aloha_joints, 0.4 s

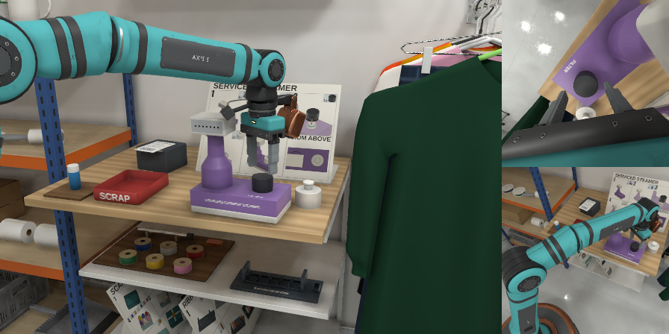R joints 5 15 85 0 79 7, 807 -66 123, 0 0 -100, 21 98 0, 68. Camera 30 -729 443, 71 64 -30, 67 -75 -1
[0.088, 0.260, 1.488, -0.001, 1.386, 0.123, 0.62]

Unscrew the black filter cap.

[0.087, 0.271, 1.531, 0.000, 1.341, 0.123, 0.62]
